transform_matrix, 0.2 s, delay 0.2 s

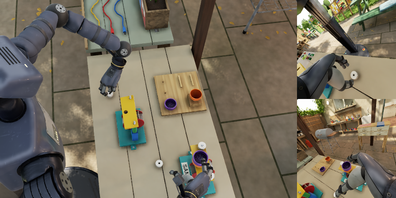R 500 -262 303, 7 76 -64, 100 -9 0, 96, tips 15 -12 123, 21 106 124, 4 106 125, -13 107 122, -28 104 102. L 405 301 67, 0 0 -100, 87 50 0, 44, tips 15 -17 125, 24 -77 125, 7 -76 125, -10 -40 66, -21 -39 60. Base. Camera 189 -553 1403, 23 46 -86, 91 -41 2
right matrix: 0.056 0.996 0.070 0.500 0.641 -0.089 0.763 -0.262 0.766 0.002 -0.643 0.303; gripper: 0.096; thumb: 0.015 -0.012 0.123; index: 0.021 0.106 0.124; middle: 0.004 0.106 0.125; ring: -0.013 0.107 0.122; little: -0.028 0.104 0.102
left matrix: -0.497 0.868 0.003 0.405 0.868 0.497 -0.003 0.301 -0.004 0.001 -1.000 0.067; gripper: 0.044; thumb: 0.015 -0.017 0.125; index: 0.024 -0.077 0.125; middle: 0.007 -0.076 0.125; ring: -0.010 -0.040 0.066; little: -0.021 -0.039 0.060
base: 0.000 0.000 0.000

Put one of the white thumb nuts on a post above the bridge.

right matrix: 0.056 0.996 0.070 0.500 0.641 -0.089 0.762 -0.262 0.766 0.002 -0.643 0.303
left matrix: -0.496 0.868 0.003 0.404 0.868 0.496 -0.003 0.301 -0.004 0.001 -1.000 0.020; gripper: 0.035; thumb: 0.015 -0.024 0.123; index: 0.024 -0.073 0.125; middle: 0.007 -0.073 0.125; ring: -0.010 -0.040 0.065; little: -0.021 -0.039 0.059
